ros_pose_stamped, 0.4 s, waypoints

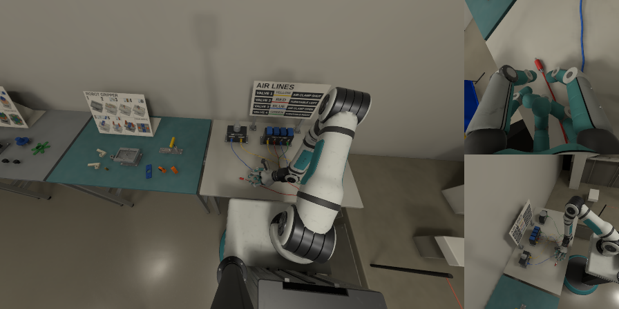R 377 98 54, 12 71 -69, -12 -68 -72, 29, tips 0 -27 147, 24 -7 147, -10 -14 110, 13 -19 86, -24 -8 146. Base. Camera 10 192 940, 51 4 -86, 9 -100 0
pose: {position: {x: 0.3775, y: 0.0977, z: 0.0539}, orientation: {x: -0.917, y: 0.082, z: -0.033, w: 0.390}}
gripper: {position: 0.0287}
thumb: {thumb_x: 0.0000, thumb_y: -0.0265, thumb_z: 0.1466}
index: {index_x: 0.0235, index_y: -0.0073, index_z: 0.1465}
middle: {middle_x: -0.0100, middle_y: -0.0143, middle_z: 0.1104}
ring: {ring_x: 0.0134, ring_y: -0.0187, ring_z: 0.0862}
little: {little_x: -0.0237, little_y: -0.0077, little_z: 0.1463}
base: {forward: 0.0000, left: 0.0000, turn_left: 0.000}

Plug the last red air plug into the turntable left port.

pose: {position: {x: 0.3787, y: 0.1048, z: 0.0472}, orientation: {x: -0.916, y: 0.083, z: -0.033, w: 0.390}}
gripper: {position: 0.0306}
thumb: {thumb_x: 0.0000, thumb_y: -0.0261, thumb_z: 0.1460}
index: {index_x: 0.0240, index_y: -0.0072, index_z: 0.1462}
middle: {middle_x: -0.0131, middle_y: -0.0178, middle_z: 0.1008}
ring: {ring_x: 0.0123, ring_y: -0.0171, ring_z: 0.0936}
little: {little_x: -0.0240, little_y: -0.0077, little_z: 0.1463}
base: {forward: 0.0002, left: 0.0000, turn_left: 0.000}
